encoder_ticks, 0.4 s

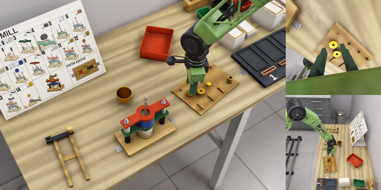R joints 8 46 106 0 28 -44, 837 -110 49, 0 0 -100, 59 -81 0, 40. Torso joints 664. Base. Camera 576 704 1099, 30 -53 -79, -87 -50 1
2140,2567,3255,2051,2372,1544,40,664,0,0,2048

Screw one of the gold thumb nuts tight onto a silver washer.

2140,2572,3257,2050,2364,1547,40,664,0,0,2048
